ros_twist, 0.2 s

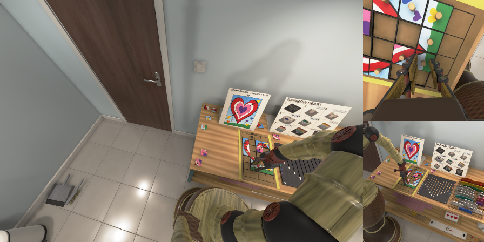R 429 -193 25, -1 0 -100, -90 -44 1, 27. Base. Camera 43 215 905, 52 21 -83, 36 -93 0

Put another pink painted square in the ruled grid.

twist: {linear: {x: -0.002, y: 0.036, z: 0.080}, angular: {x: 0.00, y: 0.00, z: 0.00}}
gripper: {position: 0.027}
cmd_vel: {linear: {x: 0.000, y: 0.000}, angular: {z: 0.00}}
